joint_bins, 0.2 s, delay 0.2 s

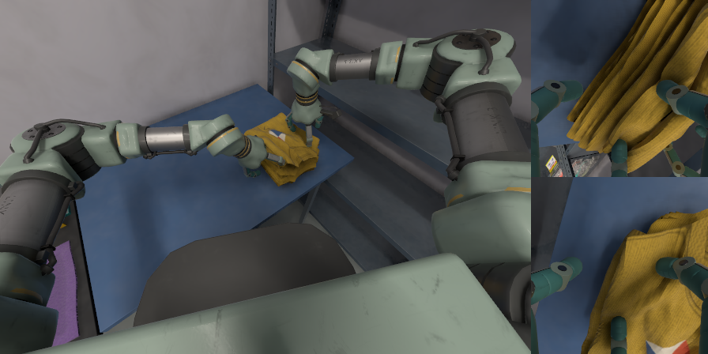R joints 100 35 -112 89 -124 95 96, 576 -259 89, 12 -21 -97, -34 91 -24, 80, tips 0 -49 147, 41 23 146, -42 23 146. L joints 81 17 -96 106 -140 65 81, 496 -101 67, 30 -49 -82, 95 8 30, 80, tips 0 48 147, 41 -24 147, -41 -24 147. Torso joints 327. Base. Head -12 54. Camera 98 -16 551, 57 -12 -82, -20 -98 0

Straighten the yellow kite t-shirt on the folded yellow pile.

128 128 128 129 128 129 130 148 128 128 128 128 128 128 128 129 128 127 127 128 128 124 128 131 145 128 129 128 128 128 128 128 128 128 128 128 128 128 128 128
